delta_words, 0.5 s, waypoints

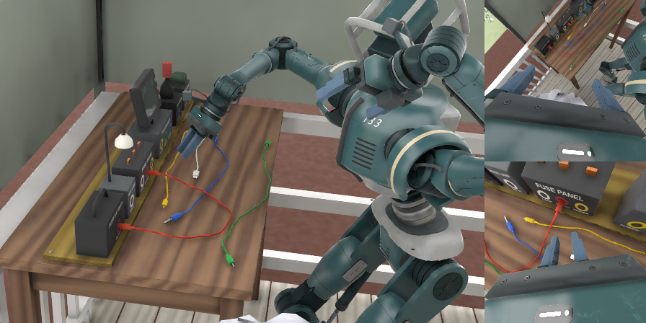R -102 834 1631, -52 81 -27, -44 1 90, 24. L 221 446 1099, -54 67 51, 84 39 37, 110. Base. Camera 1747, 3 46 89, 100 -7 0

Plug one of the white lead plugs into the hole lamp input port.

R right 24 down 1 away 50 tipnear 3 ccw 32 tipleft 4 L away 1 tipaway 0 B500500500
